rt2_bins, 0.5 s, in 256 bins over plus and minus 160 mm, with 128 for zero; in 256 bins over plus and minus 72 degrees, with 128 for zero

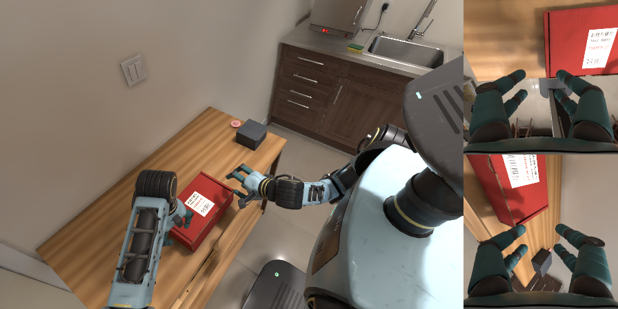R 404 -81 177, 79 -15 -59, 58 -11 80, 44, tips 18 -30 131, 19 30 131, -19 30 131, -19 -30 131. L 461 157 181, 3 2 -100, -7 -100 -2, 45, tips 18 31 131, 19 -30 131, -19 -30 131, -19 31 131. Base. Camera 194 278 789, 36 -55 -75, -83 -56 2

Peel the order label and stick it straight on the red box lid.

1 128 128 128 128 128 128 153 128 128 128 128 128 128 128 128 128 128 128 128 128 128 128 128 128 128 152 128 128 128 128 128 128 128 128 128 128 128 128 128 128 128
